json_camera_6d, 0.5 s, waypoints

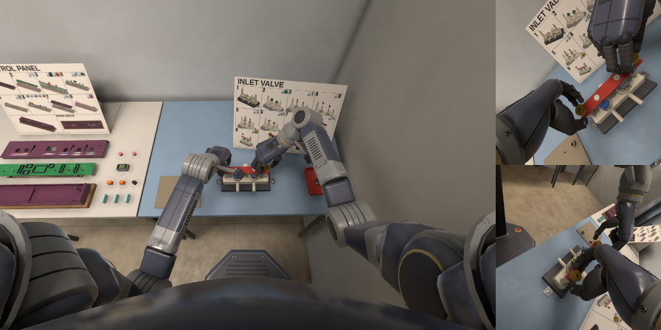R 68 9 776, 0 46 89, -95 27 -14, 31, tips 15 23 124, 24 69 126, 7 70 125, -10 40 66, -21 39 59. L -87 12 774, 0 47 88, -22 86 -46, 31, tips 15 -24 124, 24 -70 126, 6 -70 126, -10 -41 66, -21 -40 59. Base. Head 0 62. Camera 818, 0 -47 -88
{"right": {"position": [0.068, 0.009, 0.776], "rotation": [0.305, 0.843, -0.442, -0.952, 0.270, -0.141], "gripper": 0.031, "thumb": [0.015, 0.023, 0.124], "index": [0.024, 0.069, 0.126], "middle": [0.007, 0.070, 0.125], "ring": [-0.010, 0.040, 0.066], "little": [-0.021, 0.039, 0.059]}, "left": {"position": [-0.087, 0.012, 0.774], "rotation": [0.975, 0.196, -0.101, -0.221, 0.859, -0.462], "gripper": 0.031, "thumb": [0.015, -0.024, 0.124], "index": [0.024, -0.070, 0.126], "middle": [0.006, -0.070, 0.126], "ring": [-0.010, -0.041, 0.066], "little": [-0.021, -0.040, 0.059]}, "base": [0.000, 0.000, 0.000], "head": [0.000, 1.081]}

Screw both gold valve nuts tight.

{"right": {"position": [0.068, 0.009, 0.776], "rotation": [0.954, 0.269, -0.137, -0.301, 0.842, -0.447], "gripper": 0.026, "thumb": [0.015, 0.027, 0.124], "index": [0.024, 0.063, 0.126], "middle": [0.007, 0.065, 0.125], "ring": [-0.010, 0.040, 0.066], "little": [-0.021, 0.039, 0.059]}, "left": {"position": [-0.086, 0.012, 0.775], "rotation": [0.738, -0.596, 0.316, 0.674, 0.651, -0.349], "gripper": 0.025, "thumb": [0.015, -0.028, 0.124], "index": [0.024, -0.064, 0.126], "middle": [0.006, -0.064, 0.126], "ring": [-0.010, -0.041, 0.065], "little": [-0.022, -0.040, 0.059]}, "base": [0.000, 0.000, 0.000], "head": [-0.003, 1.080]}
